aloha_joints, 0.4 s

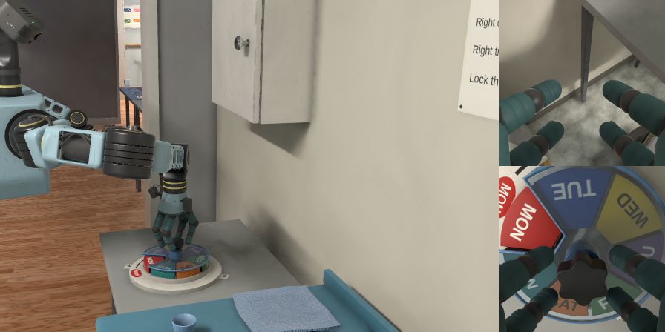R joints 106 72 -119 127 -94 76 -146, 374 -266 939, 0 0 -100, 94 34 0, 39, tips 19 -28 131, 19 28 131, -19 27 131, -19 -27 131. L joints 25 105 -49 129 130 -20 37, 430 270 994, 51 -57 -64, -74 -67 0, 29, tips 19 23 131, 19 -23 131, -19 -22 131, -19 22 131. Torso joints 730. Base. Camera -174 -1473 1490, 52 82 -26, 85 -53 3
[0.438, 1.835, -0.855, 2.243, 2.276, -0.350, 0.638, 0.26, 0.019, 0.023, 0.131, 0.019, -0.023, 0.131, -0.019, -0.022, 0.131, -0.019, 0.022, 0.131, 1.846, 1.257, -2.074, 2.215, -1.647, 1.327, -2.544, 0.35, 0.019, -0.028, 0.131, 0.019, 0.028, 0.131, -0.019, 0.027, 0.131, -0.019, -0.027, 0.131, 0.730, 0.000, 0.000, 0.000]

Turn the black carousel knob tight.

[0.438, 1.835, -0.855, 2.243, 2.276, -0.350, 0.638, 0.26, 0.019, 0.023, 0.131, 0.019, -0.023, 0.131, -0.019, -0.022, 0.130, -0.019, 0.022, 0.130, 1.840, 1.253, -2.069, 2.210, -1.646, 1.328, -2.671, 0.35, 0.019, -0.028, 0.131, 0.019, 0.028, 0.131, -0.019, 0.027, 0.131, -0.019, -0.027, 0.131, 0.730, 0.000, 0.000, 0.000]
